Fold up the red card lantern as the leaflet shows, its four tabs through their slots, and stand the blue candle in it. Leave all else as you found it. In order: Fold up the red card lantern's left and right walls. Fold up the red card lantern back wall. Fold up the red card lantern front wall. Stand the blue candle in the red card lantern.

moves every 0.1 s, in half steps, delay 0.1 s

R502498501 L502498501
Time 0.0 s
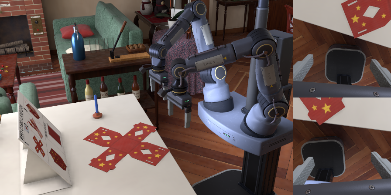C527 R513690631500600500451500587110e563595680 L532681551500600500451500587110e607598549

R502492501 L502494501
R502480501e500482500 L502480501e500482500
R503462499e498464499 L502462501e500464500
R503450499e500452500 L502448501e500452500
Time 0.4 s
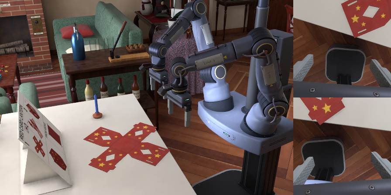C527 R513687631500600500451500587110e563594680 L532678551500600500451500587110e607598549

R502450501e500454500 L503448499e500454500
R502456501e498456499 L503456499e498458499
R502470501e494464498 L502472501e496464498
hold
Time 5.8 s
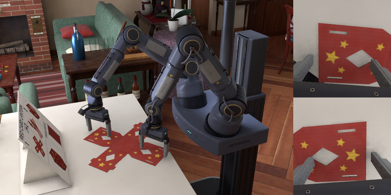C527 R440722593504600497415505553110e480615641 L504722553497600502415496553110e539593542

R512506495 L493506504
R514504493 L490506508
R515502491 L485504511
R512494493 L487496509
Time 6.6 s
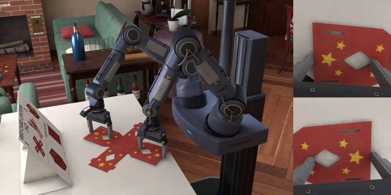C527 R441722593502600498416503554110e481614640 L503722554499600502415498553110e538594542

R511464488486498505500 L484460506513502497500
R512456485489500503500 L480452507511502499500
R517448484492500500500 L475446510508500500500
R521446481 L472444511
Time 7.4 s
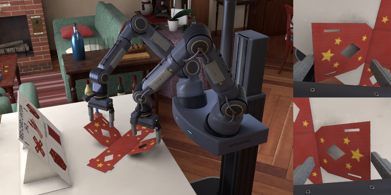C527 R444703588496599490415502553110e489603645 L497704556504599510415499552110e547589536

R485532500e473530501 L506530491
R475560508 L517558484
R480564507 L514560485503500505500
R483562508 L516560488
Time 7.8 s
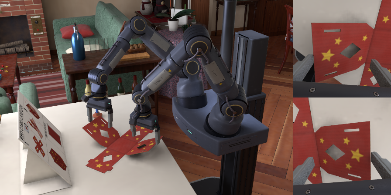C527 R442707589496599490415502553110e487606645 L497707554505599510415499552110e545591535

R485552509 L517548490
R482514512502498494500 L524512486496500507500
R481474518508496494500 L525472482492504508500
R511450521507480498500 L494450482494520509500
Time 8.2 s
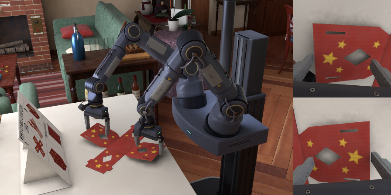C527 R437716591499599490415504552110e482612644 L501716551502599510415497552110e542593534

R548450523504460501500 L456452480497540503500
R572470525503438503500 L425470477499562502500
R584488526503422505500 L411488475499578502500
R591498530503414505500 L404498473499588504500
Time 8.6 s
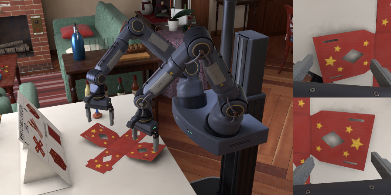C527 R444707595500600494404502529110e486606649 L494708547500600507431495572110e546592532

R593498532503412505500 L405500475499588504500
R593498530503414505500 L408500474499586504500
R591500530501414504500 L408500474498586506500
R590508529501416504500 L408508472500586506500
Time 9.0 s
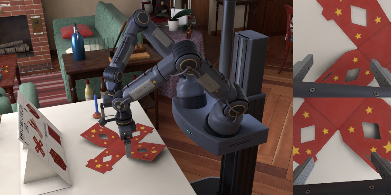C527 R463707602500600496406498467110e493599658 L474707542503600505487495599110e534602526

R586518528503420505500 L413518476501580504500
R575528523503432503500 L427530479499566504500
R556532516501450502500 L446534486499550504500
R530522510500474500500 L471522492499528502500
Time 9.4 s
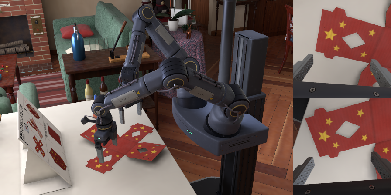C527 R480711607498600497438496422110e497596662 L456711536503600504541495591110e523617523

R512508503500492500500 L492506498
R504500501
hold
hold
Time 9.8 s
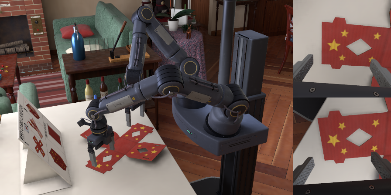C527 R484714608498600496448496415110e497597662 L452714535503600504552495585110e521621523

hold
hold
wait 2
R497526497 L503526503499500502500e494516492
R494552492e458534473 L505550505
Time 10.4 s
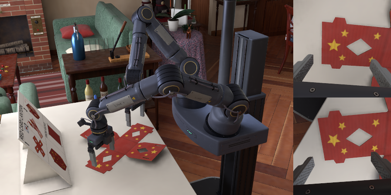C527 R483714608498600496447496415110e497597662 L452714535503600503552496585110e521621523

R494556492e456538470 L505556505
R497540495e473526477 L503538505499502502500
R499520496499500502500e484516483 L506520508
R498506491e492510490 L508506510
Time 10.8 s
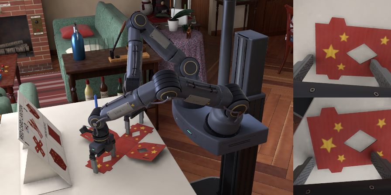C527 R482724607499600497447497415110e489603657 L452724536501600503553497585110e518626522

R495504488e494508492 L511504513
R494502484e495508495 L511502515
R493494486 L509496513
R495486488 L508486510
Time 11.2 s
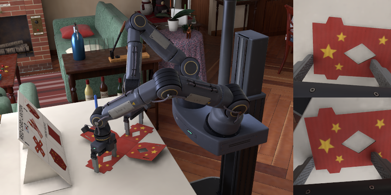C527 R482724606499600499447498415110e488604655 L453724537500600501553499585110e519625523

R496478491494500500500 L507478512506500500500
R498470491491500496500 L509474515509500504500
R497466489489500493500 L509470515510500509500
R493460486488500491500 L508462517510500509500
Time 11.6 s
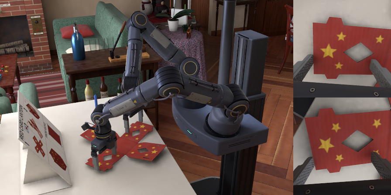C527 R481720606502600496448498415110e490603658 L454720537498600504552498585110e521622522

R492454483489500493500 L510456519509502506500
R489446479493500496500 L512448524507502504500
R485436471 L519440532
R483438469 L520442534
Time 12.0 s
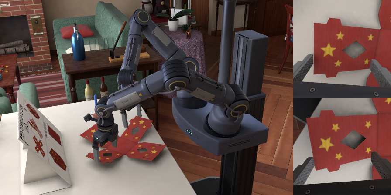C527 R480711604508600494448499415110e492601664 L455710539492599506552499585110e526615520

R492480483 L510484519
R505530505 L498530499
R511558513 L493562488
R510562511 L494568490
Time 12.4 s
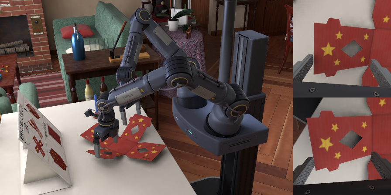C527 R480710604508599494448499415110e493600664 L455709540492599506552499585110e528613521

R510562511497502510500 L494568492502500492500
R510560511502502515500 L496564493497500487500
R509536506 L497540495497502489500
R505512503 L501514496
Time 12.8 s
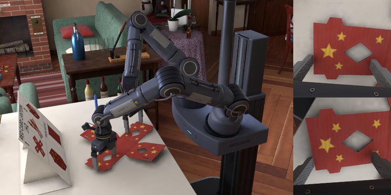C527 R482723606502600495448497415110e489603660 L453722537498600505553497585110e521622521

R503498503499500502500
hold
hold
R499500496501500502500 L505498505499500496500
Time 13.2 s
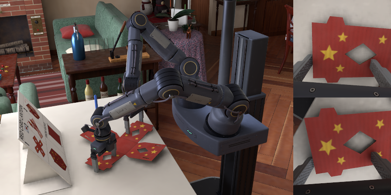C527 R482723607501600495447496415110e489603658 L453723537498600505553497585110e520624522

R496496491503500505500 L508494510498500493500
R495472488493500496500 L509472513
R496444484479498484500 L511448515501500496500
R493426480463496482500 L514434524505500495500
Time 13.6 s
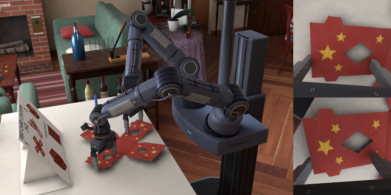C527 R481720605503600493447495415110e490603659 L454719538501600503553497585110e520623523

R490426475452494486490 L516436527508500494500
R490426475443492489500 L519440530510500494500
R493432478442490491468 L519446530510502494500
R498444485446488492500e512560606 L519454530510502494500
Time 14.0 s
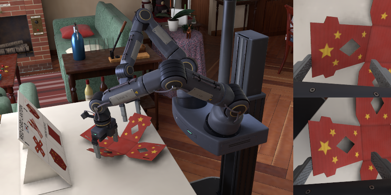C527 R480705601514591461450473418110e496604679 L456707542505600508552491585110e524616523

R502456492451488491460 L516456525510500494500
R505468497455486490460 L514462524510500494500
R507476498461486492460 L513468520510500494500
R506486502470488496467 L512474516510500494500
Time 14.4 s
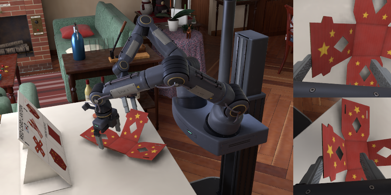C527 R480697600524573436455450426060e497617698 L459698548509599514552484584110e526613523

R505492503478494498461 L512480511510500494500
R507498506488496499500 L510484509507500496500
R509502506496498499476 L508488508505500497500
R507502504 L506488508504500499500
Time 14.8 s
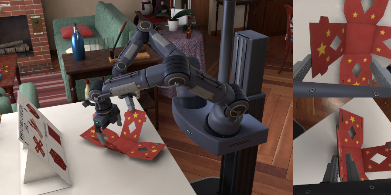C527 R481696601528564428458441431007e498627707 L461695550512597520551477583110e527613523

R504502501504500499500 L506488508505500497500
R499498496507500496500 L508488508505500497500
R495490486513500491500 L512488516505500497500
R485482471527500482500 L524482533507500496500
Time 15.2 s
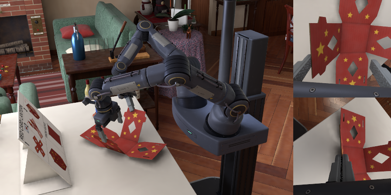C527 R481696601530566431456445429001e497626706 L462692552514596523551474582110e527612523

R477476455541500476500 L535478550510500494500
R470476447546500473500 L536480553508500494500
R469482444548500473500 L534484552507500496500
R469488444547500471500 L531488547
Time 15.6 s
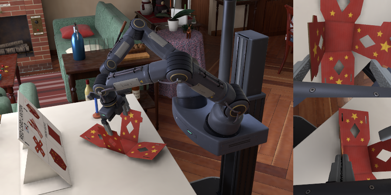C527 R475691592542576451449475417001e488619688 L468689562517595528549467581110e529609523

R472494447544502474500 L527494538499500502500
R482498464529502483500 L518504525485502509500e510480517
R495500486 L510516511471500517500e511474528
L507524506463500523500
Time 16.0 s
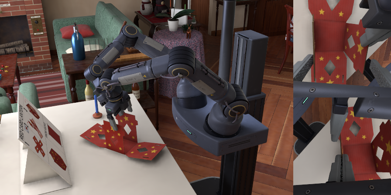C527 R470690583554579471448505415001e478621665 L472689568514596523551474582110e532605526

L503532503461500525500
R503500503498500501500 L502544500473500516500
R505500503495500503500 L500552500488500507500
R505500505495500503500 L501556496
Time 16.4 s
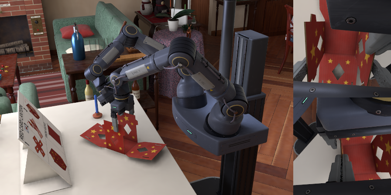C527 R471690584554579470448503415001e478621666 L473697569500600500552500585110e533600534

R505500505495500503513 L502546499
L505542503
hold
hold
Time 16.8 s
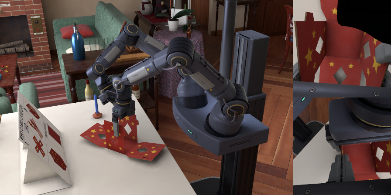C527 R471690585552579468448500415005e479621668 L473704569498600497552503585110e531601537

hold
hold
hold
R499494502
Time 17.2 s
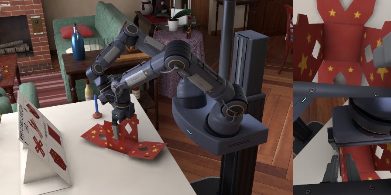C527 R471690585552579468447500415014e479621668 L473705569500600500553501585110e529603536

R490486506500500500526
R460466521501500502500 L502500501
R427454535503500505500 L502504501500500500497
R401480540504500509500 L500510500
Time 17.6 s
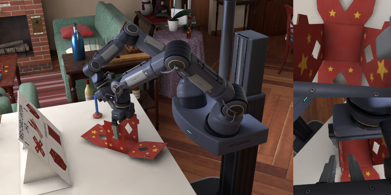C527 R465686588552580468447500415030e479620668 L473705569500600500553500585110e529603536

R389520539509500513500 L501514498500500500497
R388554533512500518500 L502510499500500500497
R393570530515500522500 L504504499
R397582529516500527500
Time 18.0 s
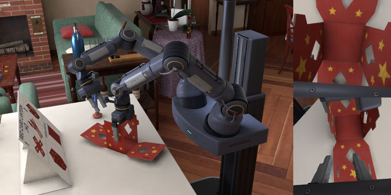C527 R442691596543586473447500415040e475625664 L472707569500600500552500585107e528604536

R404590527517500529500
R419602518516498527500 L502496501
R440606509513498520500
R478594496506500510500 L502502501
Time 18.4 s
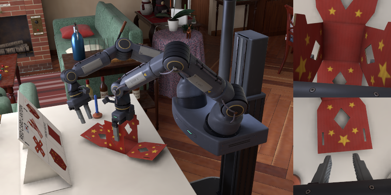C527 R424710600528595483448500415040e470635655 L472707569500600500553500585107e528604536

R507572489499500502500 L502508499
R515542491 L502508499
R510514494
hold
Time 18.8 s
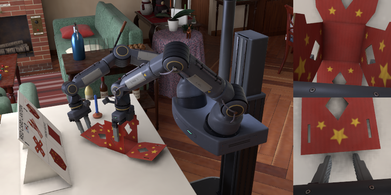C527 R423723599526595484448500415040e468643653 L472708569500600500553500585107e528604536

R502498499
R505494497
R521468489499500498500
R538440479497500495500
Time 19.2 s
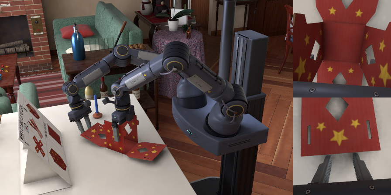C527 R424722599526595484448500415040e468642653 L472708569500600500553500585107e528604536

R548424473494500490500
R554430468491500485500e508476510
R556436467490500483500
R559440464489500481500
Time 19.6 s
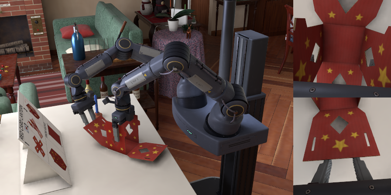C527 R433708594533592480447500415040e471635655 L473708569500600500553500585107e528604536

R563450463487498478500
R563460463486498476500
R563472463484500473500
R561482464484500473500
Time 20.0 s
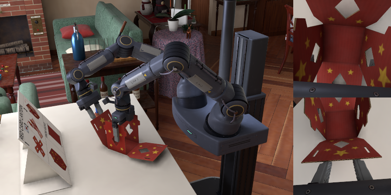C527 R445698586547584472448500415040e472632657 L473708569500600500553500585107e528604536

R551488470487500480500
R538492479493500488500
R529496485495500495500
R522498487499500498500
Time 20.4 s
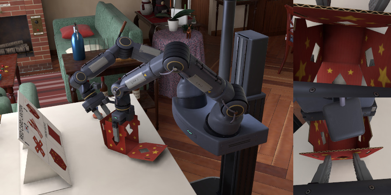C527 R455696580557575466448500415040e471634658 L472708569500600500553500585107e528604536

hold
R502496499
R490480508501500504500
R478462515504500507540
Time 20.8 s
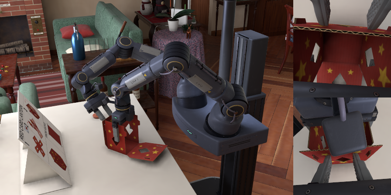C527 R456696579557574465448500415040e471634659 L472708569500600500553500585107e528604536

R478442515509500515540
R485438511510500517540
R495454505507500512540
R499484502503500503536
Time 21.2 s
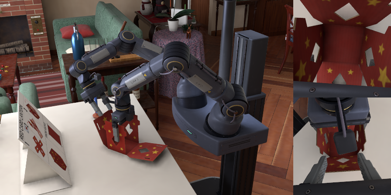C527 R452684582549581469448500415066e474626658 L473708569500600500552500585107e528604536

hold
hold
hold
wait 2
R485508511504500507460
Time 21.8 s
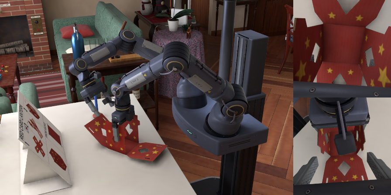C527 R452684582549582470448500415095e475625658 L472708569500600500553500585107e528604536

R465518522507500514460
R444528533511500519460 L502504501
R431536542514500524460 L502506501
R426540545518500527467
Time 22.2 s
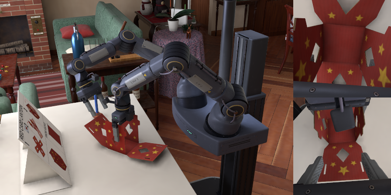C527 R443688587541588475448500415066e474625657 L472708569500600500553500585107e528605536

R429546544517500529500
R446558534513500522500 L502506499
R470568519
R495564505
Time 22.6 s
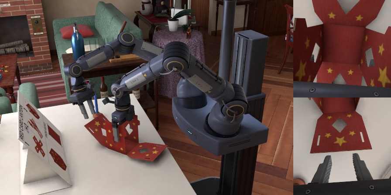C527 R430699595526595484448500415040e473627655 L472708569500600500553500585107e528605536

R514546493499500498500
R539506477491500485500e494518507
R557472465486500476500e496514509
R561458462484500475500
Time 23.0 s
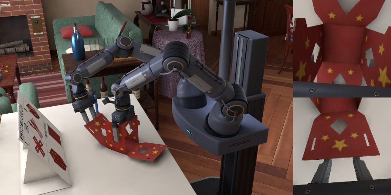C527 R434706592532593481448500415040e472632655 L472708569500600500553500585107e528604536

R557460465487500478500
R553470470489500481500
R553478470487500478500
R556486467486500476500
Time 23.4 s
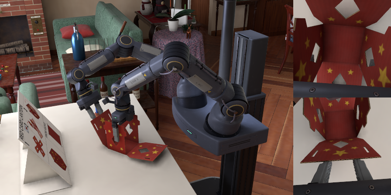C527 R445698586545585472448500415041e472632657 L472708569500600500553500585107e528604536

R552488468486500476500
R536492480491500485500
R514496493497500495500
hold
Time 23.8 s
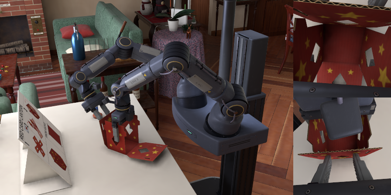C527 R453696581555576466448500415041e471634658 L472708569500600500553500585107e528604536

hold
R505498497499500498500
R510498494
R515498491499500498500
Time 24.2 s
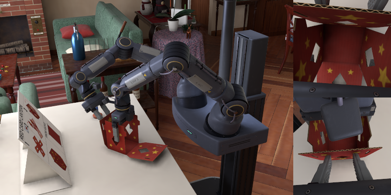C527 R454696580556575465448500415040e471635658 L472708569500600500553500585107e528604536

R517498490 L504506501
R517498490
R517498490
hold
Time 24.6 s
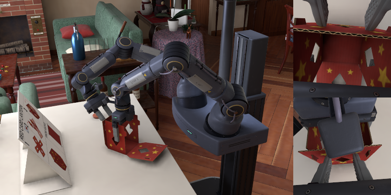C527 R457696579557574465448500415040e471634659 L472708569500600500553500585107e528604536

R507498498
R507498498
L502506499500500500500
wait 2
R494480507501500502500
R481462516504500507540
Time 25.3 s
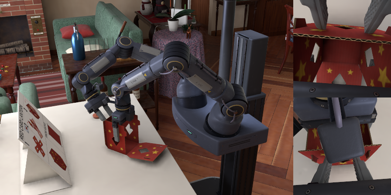C527 R457696578557575465447500415041e471634659 L473708569499600500553500585107e528604536

R477442517507500512540
R485436511510500517540
R493454504507500512540
R499482502503500505533
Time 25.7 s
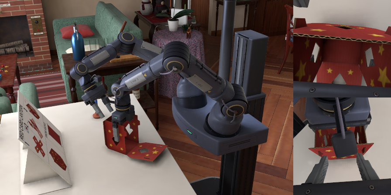C527 R453686581550580469447500415062e474626658 L472708569500600500553500585107e528604536

hold
hold
hold
hold
L509494496500500500503
